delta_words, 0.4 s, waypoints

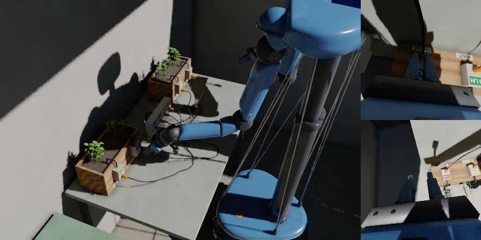R 395 1172 1913, -65 70 27, -38 0 -92, 30. L -156 1258 1198, -58 78 24, -38 0 -93, 14. Base. Camera 1350, 0 66 75, 100 -1 0

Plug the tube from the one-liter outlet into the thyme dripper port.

R right 0 L left 17 down 3 tipaway 0 close 14 B500500500
